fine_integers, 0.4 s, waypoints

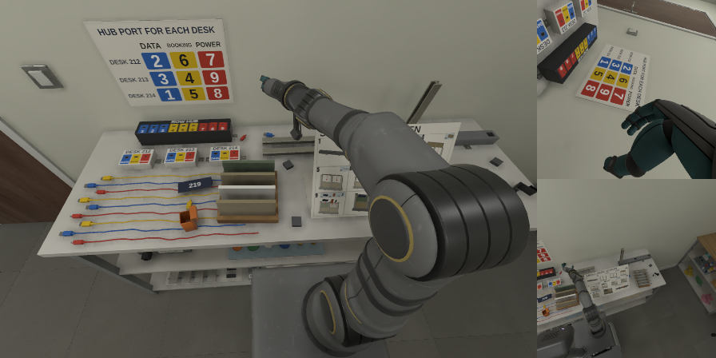R 581 90 335, 84 -26 -48, 41 88 24, 44, tips 12 11 105, 18 67 105, 3 67 105. Base. Camera 13 154 694, 59 -4 -81, -6 -100 0
58143,9003,33467,5916,19900,-151,4370,1241,1105,10454,1753,6739,10506,316,6731,10529,0,0,0

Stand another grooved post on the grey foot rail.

58383,7816,33822,7983,20469,-337,4338,1251,1102,10451,1750,6755,10507,320,6738,10528,-1,4,0
